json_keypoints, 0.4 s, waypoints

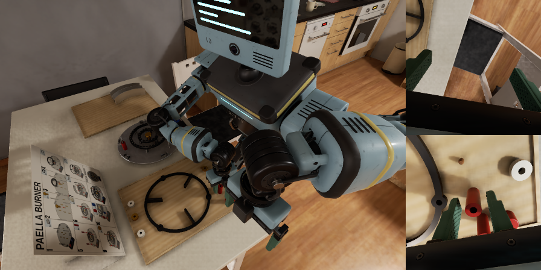R 318 95 41, 1 0 -100, -98 19 0, 36. L 465 336 354, 0 0 -100, 0 100 0, 110. Base. Camera 666 440 815, -44 -57 -70, -79 62 -1
{"right": {"points": [317.5, 94.4, 161.5, 345.7, 89.5, 41.6, 290.6, 100.2, 41.4]}, "left": {"points": [465.2, 335.7, 473.9, 465.2, 400.7, 353.9, 465.4, 270.7, 353.9]}, "base": [0.0, 0.0, 0.000]}

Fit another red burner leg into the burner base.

{"right": {"points": [317.5, 94.5, 161.4, 328.0, 92.9, 41.4, 308.2, 96.8, 41.3]}}
